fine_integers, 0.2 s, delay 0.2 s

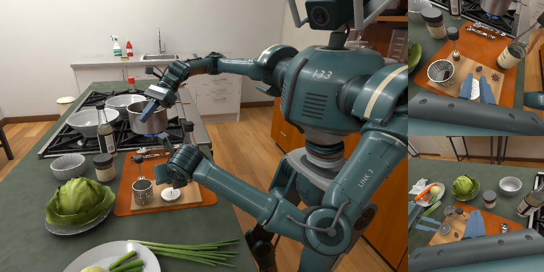R 535 -249 205, 72 31 -62, 39 -92 -1, 0. L 499 -65 85, 3 -75 -66, -100 -3 0, 16. Base. Camera 628 543 513, -33 -84 -44, -93 37 -1
53482,-24885,20462,-26227,-5325,-12672,0,49937,-6487,8470,17508,-16945,7925,1637,0,0,0

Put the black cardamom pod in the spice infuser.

53492,-24908,20453,-26232,-5318,-12673,4,48990,-6411,7483,17152,-16984,7951,1637,-11,-6,-5
